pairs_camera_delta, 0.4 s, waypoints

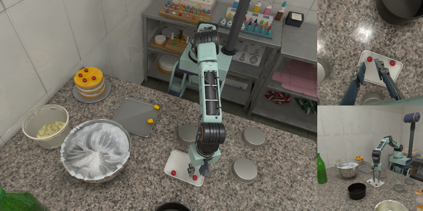R 153 266 898, -4 64 76, -97 15 -18, 33. Base. Camera 1784, 3 -65 -76

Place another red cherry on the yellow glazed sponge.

position x=+0 y=+23 z=+29 rotation rx=-0.2 ry=+0.1 rz=+0.0 | base forward=+0 left=+0 turn_left=+0.0
